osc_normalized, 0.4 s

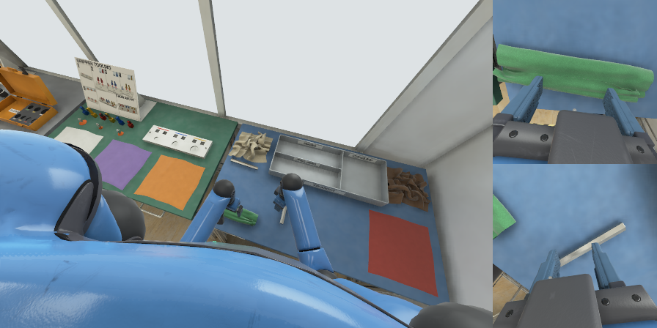R 409 -53 67, 0 0 -100, 91 -42 0, 50. L 319 170 56, 0 -1 -100, -10 -99 1, 94. Base. Camera 95 20 896, 49 15 -86, 29 -96 0

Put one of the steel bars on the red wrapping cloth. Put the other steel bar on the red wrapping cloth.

[0.030, -0.062, -0.001, 0.001, 0.000, -0.375, 0.14, 0.118, 0.003, 0.160, 0.001, -0.013, -0.189, -0.49, 0.000, 0.000, 0.000]
